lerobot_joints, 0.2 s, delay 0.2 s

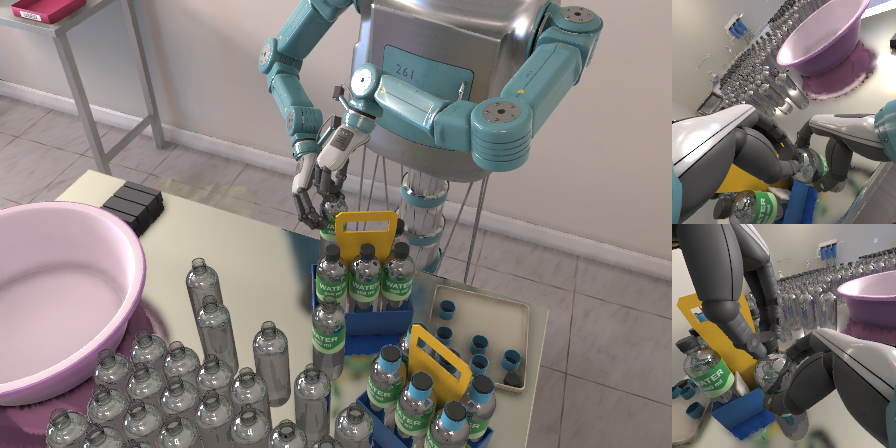R joints -1 40 -37 126 14 -35 84, 364 -67 151, 11 81 -57, 99 -14 -1, 51, tips 15 14 124, 21 80 125, 4 80 126. L joints 86 2 -100 113 45 -94 107, 364 -67 221, 0 0 -100, -100 9 0, 20, tips 14 -29 124, 21 -64 125, 3 -64 125. Torso joints 443. Base. Camera 1123 385 1003, -61 -36 -71, -52 85 2
{"right_j1.pos": -1.0, "right_j2.pos": 39.6, "right_j3.pos": -36.9, "right_j4.pos": 125.8, "right_j5.pos": 13.9, "right_j6.pos": -34.6, "right_j7.pos": 83.8, "right_grip.pos": 54, "right_thumb_x.pos": 14.8, "right_thumb_y.pos": 13.6, "right_thumb_z.pos": 124.3, "right_index_x.pos": 21.3, "right_index_y.pos": 79.8, "right_index_z.pos": 125.3, "right_middle_x.pos": 3.7, "right_middle_y.pos": 80.4, "right_middle_z.pos": 125.6, "left_j1.pos": 86.3, "left_j2.pos": 2.5, "left_j3.pos": -100.2, "left_j4.pos": 112.8, "left_j5.pos": 44.7, "left_j6.pos": -93.7, "left_j7.pos": 107.4, "left_grip.pos": 21, "left_thumb_x.pos": 14.5, "left_thumb_y.pos": -28.5, "left_thumb_z.pos": 124.0, "left_index_x.pos": 20.6, "left_index_y.pos": -63.8, "left_index_z.pos": 124.8, "left_middle_x.pos": 3.5, "left_middle_y.pos": -63.8, "left_middle_z.pos": 124.7, "t1.pos": 443.2, "forward.pos": 0.0, "left.pos": 0.0, "turn_left.pos": 0.0}

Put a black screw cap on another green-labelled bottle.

{"right_j1.pos": -1.0, "right_j2.pos": 39.6, "right_j3.pos": -36.9, "right_j4.pos": 125.9, "right_j5.pos": 14.0, "right_j6.pos": -34.8, "right_j7.pos": 83.8, "right_grip.pos": 38, "right_thumb_x.pos": 18.9, "right_thumb_y.pos": 42.1, "right_thumb_z.pos": 118.3, "right_index_x.pos": 20.3, "right_index_y.pos": 61.8, "right_index_z.pos": 122.3, "right_middle_x.pos": 3.7, "right_middle_y.pos": 69.4, "right_middle_z.pos": 122.6, "left_j1.pos": 87.3, "left_j2.pos": 6.4, "left_j3.pos": -101.2, "left_j4.pos": 115.6, "left_j5.pos": 43.1, "left_j6.pos": -85.7, "left_j7.pos": 98.5, "left_grip.pos": 6, "left_thumb_x.pos": 16.5, "left_thumb_y.pos": -54.0, "left_thumb_z.pos": 114.5, "left_index_x.pos": 20.6, "left_index_y.pos": -47.4, "left_index_z.pos": 118.8, "left_middle_x.pos": 4.5, "left_middle_y.pos": -55.3, "left_middle_z.pos": 121.7, "t1.pos": 443.1, "forward.pos": 0.0, "left.pos": 0.1, "turn_left.pos": 0.0}
